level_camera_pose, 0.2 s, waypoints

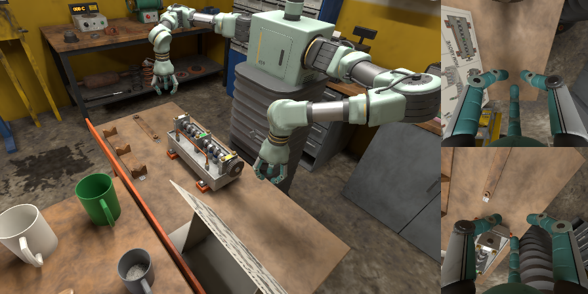R -233 558 1052, 0 100 0, 78 0 63, 49, tips 0 -33 146, 28 16 146, -28 16 147. L 188 579 540, 1 100 0, 32 0 95, 25, tips 0 20 147, 18 -10 146, -18 -10 147. Base. Camera 780, 3 65 76, 100 -5 0
R442640513500600500578500563049t500500500i500500500m500500500 L547645385501600500532500595025t500500500i500500500m500500500 B500500500

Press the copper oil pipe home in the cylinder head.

R440645518500600500578500563049m500500499 L547645385501600500533500595025t500501500
